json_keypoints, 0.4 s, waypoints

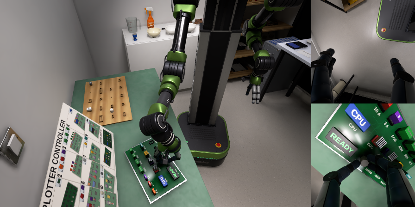R 680 -268 886, 1 -12 -99, -2 -99 12, 15, tips 0 -16 143, 12 17 146, -12 17 146. L 164 221 832, 37 0 -93, -93 0 -37, 126, tips 0 75 145, 12 -74 147, -12 -74 147. Base. Camera 1067 -228 1594, -71 -13 -69, -14 99 -4
{"right": {"points": [679.5, -253.7, 1005.5, 680.8, -250.6, 884.2, 680.0, -285.6, 888.5], "thumb": [0.0, -15.7, 143.4], "index": [11.5, 16.8, 146.1], "middle": [-11.5, 16.7, 146.2]}, "left": {"points": [120.4, 221.0, 943.8, 96.2, 221.1, 805.4, 232.2, 220.9, 858.8], "thumb": [0.0, 75.2, 145.4], "index": [11.5, -74.1, 146.5], "middle": [-11.5, -74.1, 146.5]}, "base": [0.0, 0.0, 0.000]}

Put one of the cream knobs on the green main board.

{"right": {"points": [673.5, -252.6, 1011.7, 680.9, -249.2, 890.4, 679.7, -287.6, 895.5], "thumb": [0.0, -17.1, 143.4], "index": [11.5, 18.8, 146.1], "middle": [-11.5, 18.7, 146.2]}, "left": {"points": [120.2, 220.9, 943.8, 96.1, 221.0, 805.4, 232.1, 220.8, 858.8]}}
